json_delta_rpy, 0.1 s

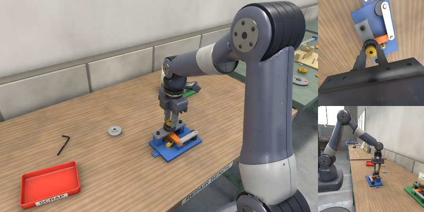R 486 -77 98, 0 0 -100, -100 5 0, 29. Base. Camera 13 365 641, 63 -51 -59, -60 -80 5

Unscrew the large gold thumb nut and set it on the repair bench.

{"arm": {"position": {"x": 0.0, "y": 0.0, "z": 0.6}, "rotation": {"roll": 0.0, "pitch": 0.0, "yaw": 0.2}, "grip": 0.00}}
